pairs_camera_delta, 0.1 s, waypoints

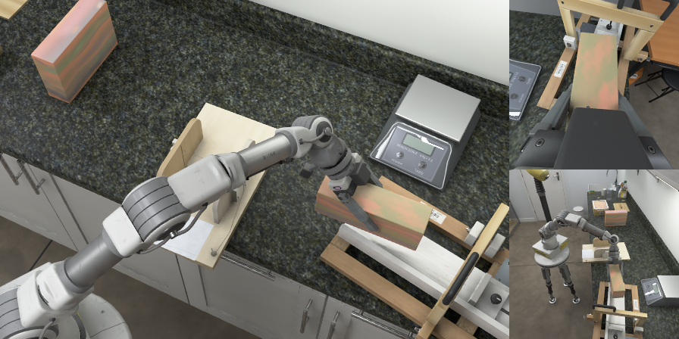R 255 85 1302, 61 64 48, -43 77 -48, 67. Camera 1298, -1 -53 -85

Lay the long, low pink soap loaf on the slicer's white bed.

position x=+58 y=+33 z=+1 rotation rx=+0.2 ry=+5.4 rz=+7.8 grip=-10
